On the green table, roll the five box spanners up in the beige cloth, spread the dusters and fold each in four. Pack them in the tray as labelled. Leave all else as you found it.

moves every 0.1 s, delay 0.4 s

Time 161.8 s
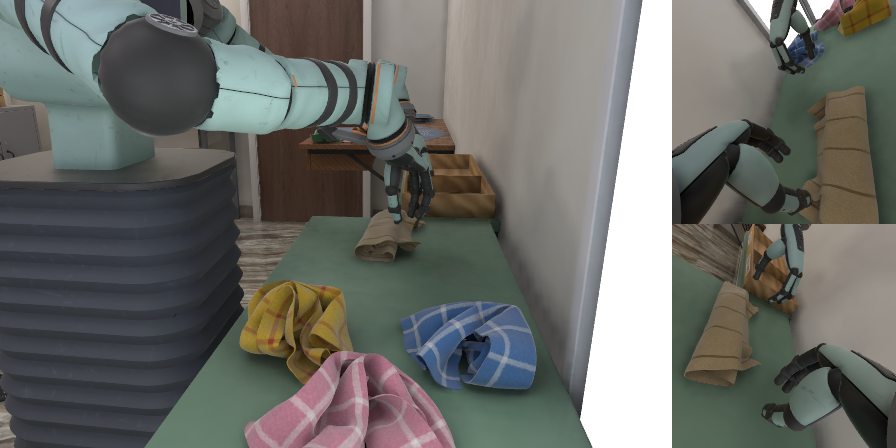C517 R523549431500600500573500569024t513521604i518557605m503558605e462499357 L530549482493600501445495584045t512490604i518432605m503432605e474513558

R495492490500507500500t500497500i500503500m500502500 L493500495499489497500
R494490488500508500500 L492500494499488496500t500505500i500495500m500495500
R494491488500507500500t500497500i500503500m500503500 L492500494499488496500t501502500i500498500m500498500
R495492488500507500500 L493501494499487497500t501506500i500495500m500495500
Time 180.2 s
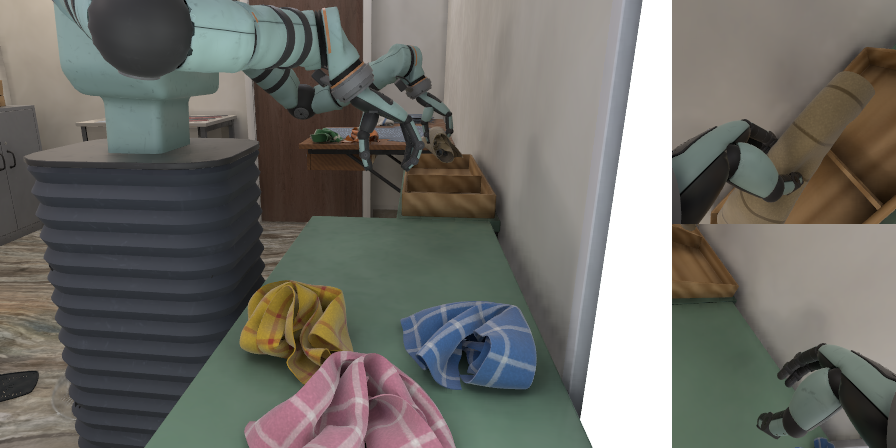C517 R517532443500600500600500506044t512511604i518567605m503567605e453488378 L557540566490599502402490515014t515471603i518444604m504446605e475518597

B500510500
B500510500
B500509500
B500508500
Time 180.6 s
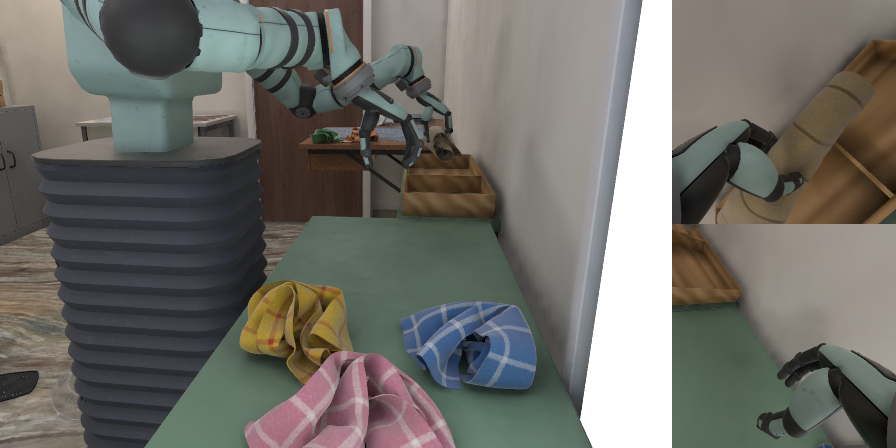C517 R518532447500600500600500506044t512511604i518567605m503567605e453488383 L558540570490599502402490515014t515471603i518444604m504446605e475518601

B500507500
B500507500
B500506500
B500506500
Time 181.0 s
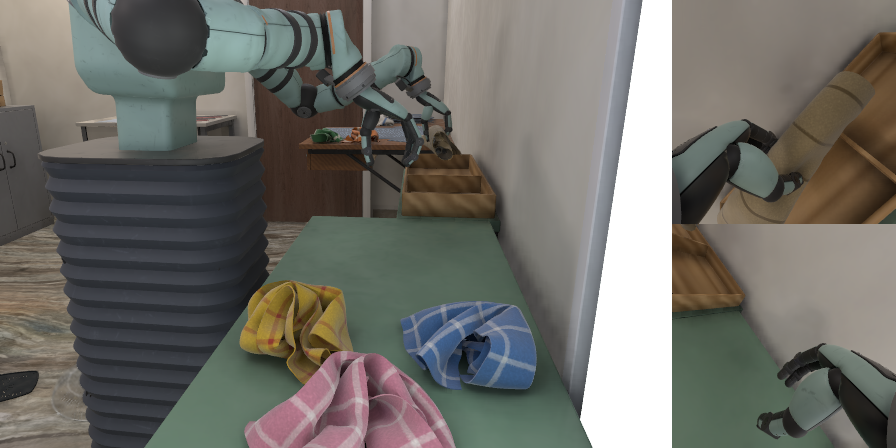C517 R518532452500600500600500506044t512511604i518567605m503567605e454488387 L559541575490599502402490515014t515471603i518444604m504446605e476518606

B500505500
B500504500
B500503500
hold
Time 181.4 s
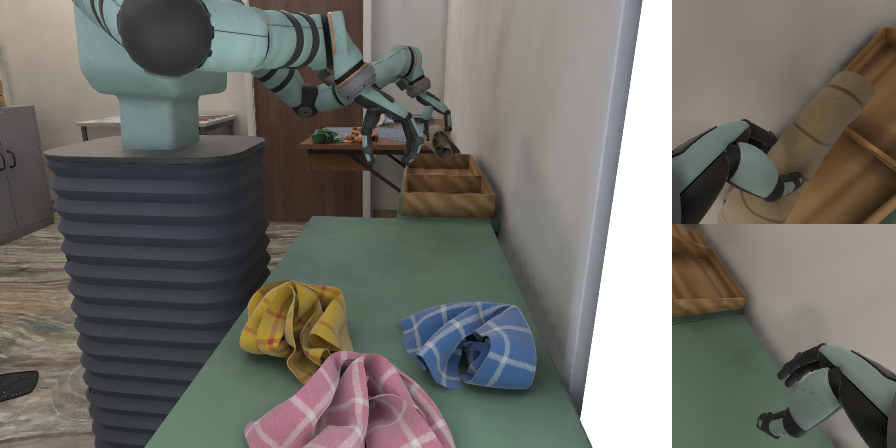C517 R519532454500600500600500506044t512511604i518567605m503567605e454488390 L559540578490599502402490515014t515471603i518444604m504446605e476518608

B500501500
hold
B500501500
B500502500
